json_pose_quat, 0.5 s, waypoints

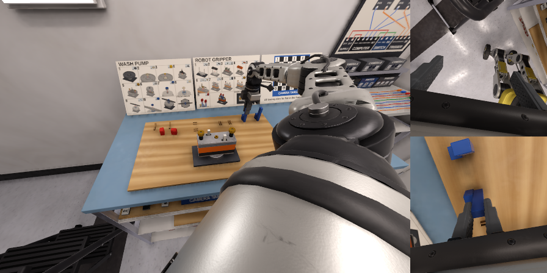R 313 -684 84, 0 0 -100, -74 68 0, 18. L 288 365 388, 0 0 -100, 0 -100 0, 110. Base. Head -51 45. Camera 92 -63 504, 45 -55 -70, -77 -63 0
{"right": {"position": [0.313, -0.684, 0.084], "rotation": [0.000, 0.403, -0.915, 0.000], "gripper": 0.018}, "left": {"position": [0.288, 0.365, 0.388], "rotation": [0.000, 1.000, 0.001, 0.000], "gripper": 0.110}, "base": [0.000, 0.000, 0.000], "head": [-0.885, 0.781]}

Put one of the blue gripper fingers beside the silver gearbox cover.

{"right": {"position": [0.311, -0.677, 0.118], "rotation": [0.000, 0.440, -0.898, 0.000], "gripper": 0.000}}
